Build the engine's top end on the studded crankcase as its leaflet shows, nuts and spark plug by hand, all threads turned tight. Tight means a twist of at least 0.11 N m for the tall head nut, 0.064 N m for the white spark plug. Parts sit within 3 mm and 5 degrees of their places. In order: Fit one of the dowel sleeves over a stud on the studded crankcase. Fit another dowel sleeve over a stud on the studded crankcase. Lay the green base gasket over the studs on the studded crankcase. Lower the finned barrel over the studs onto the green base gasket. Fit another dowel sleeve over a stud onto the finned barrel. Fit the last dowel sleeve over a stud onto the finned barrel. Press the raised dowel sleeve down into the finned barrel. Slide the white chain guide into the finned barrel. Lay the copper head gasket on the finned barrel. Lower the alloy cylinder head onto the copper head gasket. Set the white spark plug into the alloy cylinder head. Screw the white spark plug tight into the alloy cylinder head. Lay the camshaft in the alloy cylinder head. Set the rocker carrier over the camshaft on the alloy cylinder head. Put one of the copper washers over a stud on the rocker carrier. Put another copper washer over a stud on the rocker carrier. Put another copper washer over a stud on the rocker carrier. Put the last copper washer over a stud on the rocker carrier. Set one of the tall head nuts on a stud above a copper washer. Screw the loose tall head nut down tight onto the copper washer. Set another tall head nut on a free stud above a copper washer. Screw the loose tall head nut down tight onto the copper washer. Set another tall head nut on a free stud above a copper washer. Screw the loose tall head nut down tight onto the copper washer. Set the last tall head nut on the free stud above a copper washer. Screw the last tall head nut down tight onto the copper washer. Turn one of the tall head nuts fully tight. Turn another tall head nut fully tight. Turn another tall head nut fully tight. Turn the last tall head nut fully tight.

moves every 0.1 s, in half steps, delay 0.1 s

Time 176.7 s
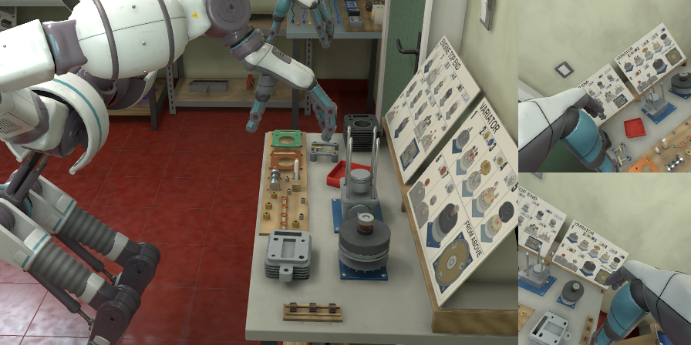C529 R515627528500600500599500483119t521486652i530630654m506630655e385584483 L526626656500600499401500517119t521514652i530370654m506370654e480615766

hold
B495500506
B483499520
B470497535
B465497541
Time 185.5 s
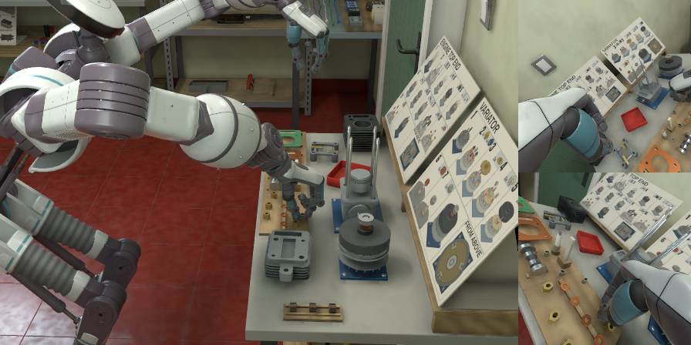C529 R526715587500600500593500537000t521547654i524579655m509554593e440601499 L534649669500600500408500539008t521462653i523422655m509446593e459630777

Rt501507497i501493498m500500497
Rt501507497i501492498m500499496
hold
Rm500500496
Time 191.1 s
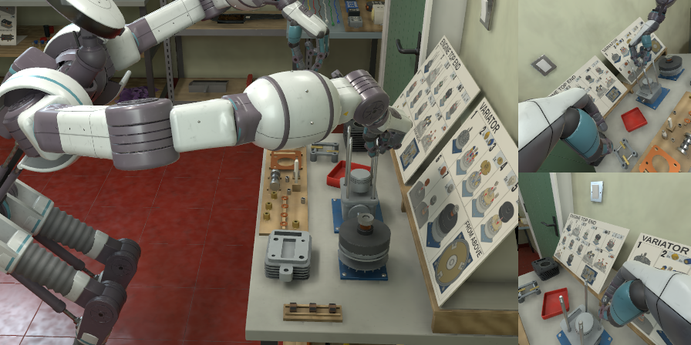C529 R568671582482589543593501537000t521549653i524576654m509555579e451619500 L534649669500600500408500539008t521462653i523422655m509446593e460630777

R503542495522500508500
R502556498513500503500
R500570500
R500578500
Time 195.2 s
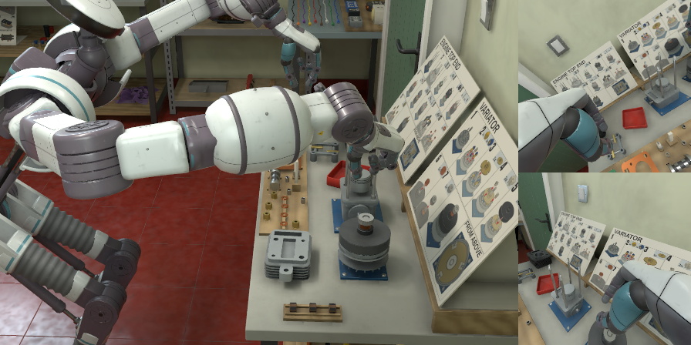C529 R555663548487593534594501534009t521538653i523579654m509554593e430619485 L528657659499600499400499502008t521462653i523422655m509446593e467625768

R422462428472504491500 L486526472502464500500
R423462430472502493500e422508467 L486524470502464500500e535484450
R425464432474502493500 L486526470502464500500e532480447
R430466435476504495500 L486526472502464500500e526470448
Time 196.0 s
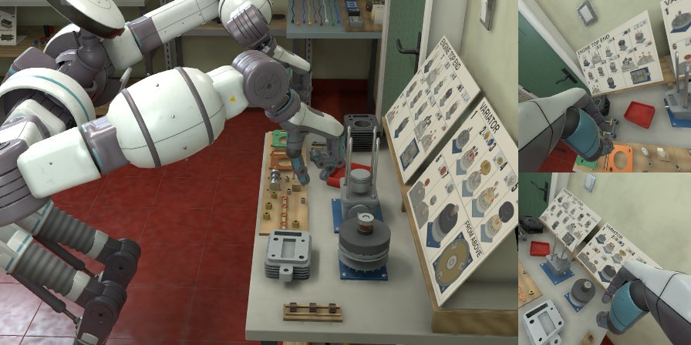C529 R526649519500600502596500529009t521538653i523579654m509554593e399624471 L522668647500600499414500450008t521462653i523422655m509446593e479616747

L489528476502464500500e512454438
R502502502500500502500 L487528476500464500500e510458439
L487528476500464500500e510464439
L489528476500466500500e513478442
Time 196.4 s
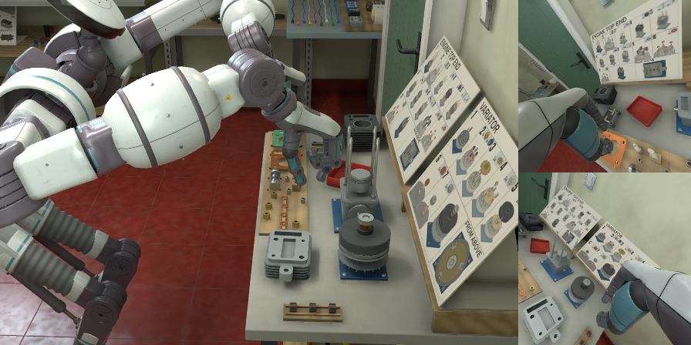C529 R525649519499600500596501529009t521538653i523579654m509554593e398624471 L519675642500600499431499428008t521462653i523422655m509446593e481606734

L489530478500466502500e512482440
R500500500 L489532478500464502500e508476439
L490536480500464500500e511490443
L490544482500464500500e512496447
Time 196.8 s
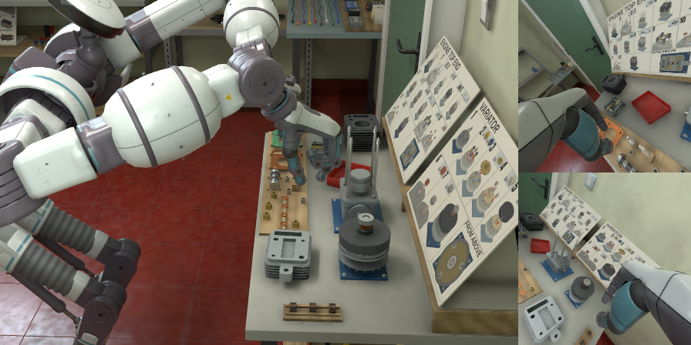C529 R525649519499600500596501529009t521538653i523579654m509554593e398623471 L517681637500600499452499412008t521462653i523422655m509446593e483601722

L493548485500466500500e508490447
L493550487500472500500e511504455
L496554491500484500500e516524470
L500560498500494502500e518534486
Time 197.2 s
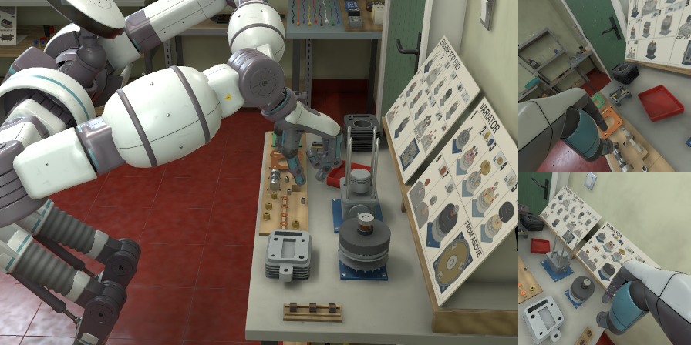C529 R525649519499600500596501529009t521538653i523579654m509554593e398623471 L515693633501600499477499403008t521462653i523422655m509446593e487602710

L500560502e515532493
L500554502
L500532500
hold
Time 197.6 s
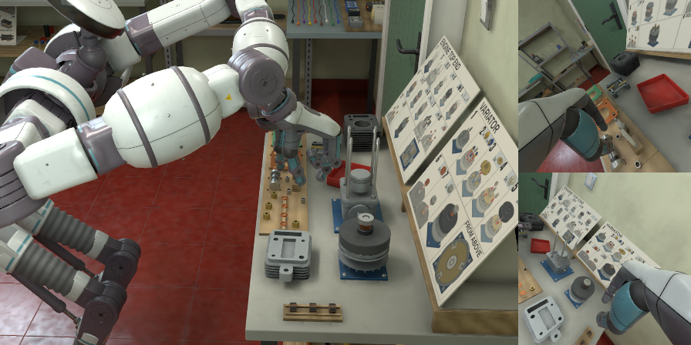C529 R525649519499600500596501529009t521538653i523579654m509554593e398624471 L515704633500600499478499402008t521462653i523422655m509446593e489608708

hold
hold
L511522504
L522544508
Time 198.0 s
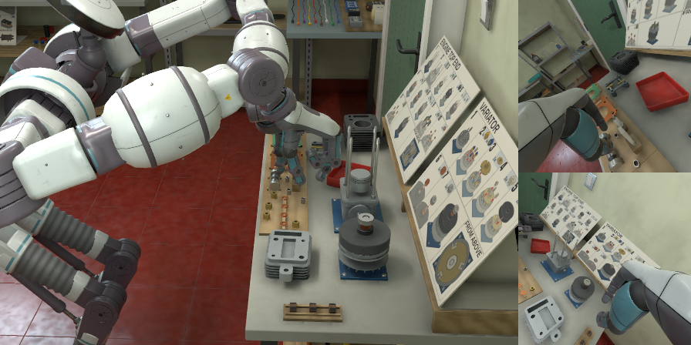C529 R525649519499600500596501529009t521538653i523579654m509554593e398624471 L515705633500600499478499402008t521462653i523422655m509446593e489608708

L518550509
R502500500 L509542504
L500524502
hold
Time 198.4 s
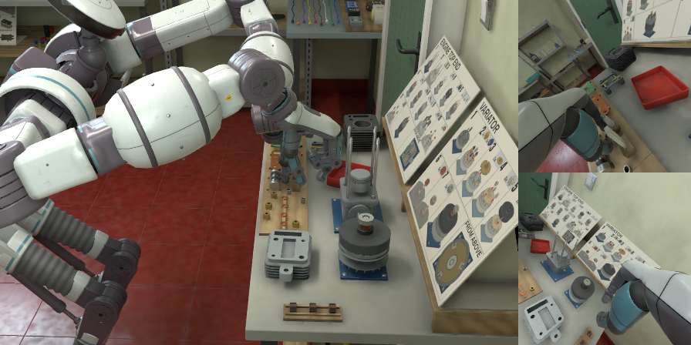C529 R525649519499600500596501529009t521538653i523579654m509554593e399624471 L518716634499600499478499402008t521462653i523422655m509446593e492615708

hold
L500502500
hold
hold
Lt500495500i500502501
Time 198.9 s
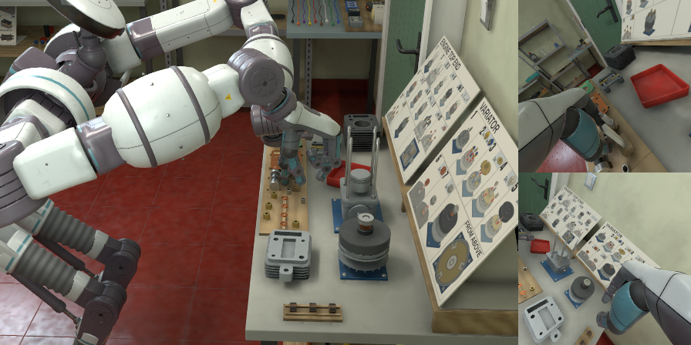C529 R525649519499600500596501529009t521538653i523579654m509554593e399623471 L518716634500600499478499402008t521462653i523422655m509446593e492615708

Lt500493500i500504501
Li501505500
Lt500494500i501507500
Lt500495500i501508500
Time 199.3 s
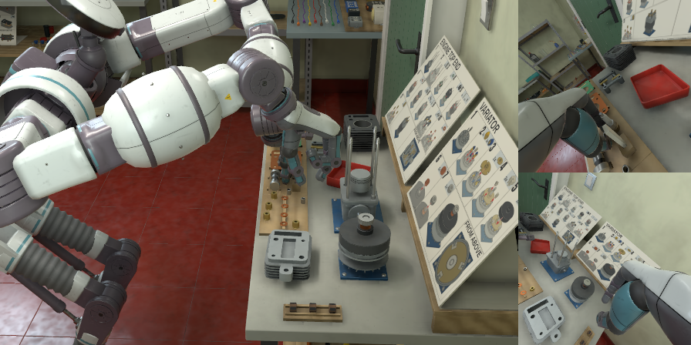C529 R525649519499600500596501529009t521538653i523579654m509554593e399623471 L518716634500600499478499402000t522456654i524425655m509446593e492615708

L500502498t500499499i500503499
Lt500496498i501505497m500500499e499494494
Lt501492497i502508496m500501496
hold
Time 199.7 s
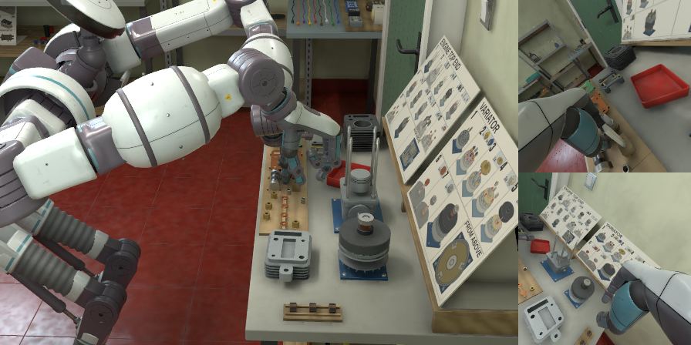C529 R525649519499600500596501529009t521538653i523579654m509554593e399624471 L518716634500600500478500402000t521455653i524428655m509446592e492614708

Lm500500496
Lm500500496
Lm500500496
Lm500500496
